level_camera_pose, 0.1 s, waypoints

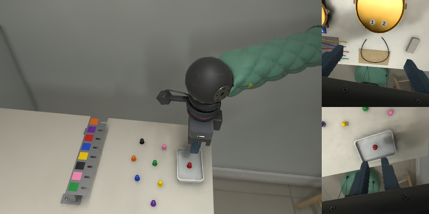R 103 569 395, 0 100 0, 9 0 100, 22. L -60 432 18, 0 100 0, 22 0 98, 110. Camera 681, 3 74 67, 100 -4 0
R526642349500600500509500600022 L485608254500600500522500598110

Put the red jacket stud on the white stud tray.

R526642349501600500509500600022 L485608255500600500522500598110
